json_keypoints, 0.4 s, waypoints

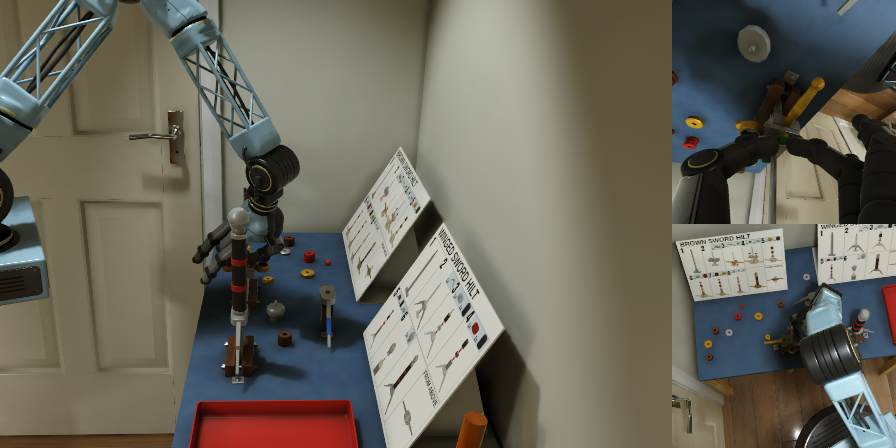R 588 5 111, -7 43 -90, -100 -4 6, 8, tips 0 -18 158, 30 96 175, 0 13 161, -30 97 175. Camera 113 -1361 791, 42 82 -37, 90 -44 4
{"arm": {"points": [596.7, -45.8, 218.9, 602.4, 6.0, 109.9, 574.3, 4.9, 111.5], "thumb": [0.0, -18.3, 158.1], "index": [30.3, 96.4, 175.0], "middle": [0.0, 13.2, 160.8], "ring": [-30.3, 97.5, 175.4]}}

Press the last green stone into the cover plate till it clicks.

{"arm": {"points": [596.7, -45.2, 218.7, 601.9, 6.5, 109.7, 574.8, 5.5, 111.3], "thumb": [0.0, -18.8, 158.6], "index": [30.3, 96.3, 175.1], "ring": [-30.3, 97.4, 175.5]}}
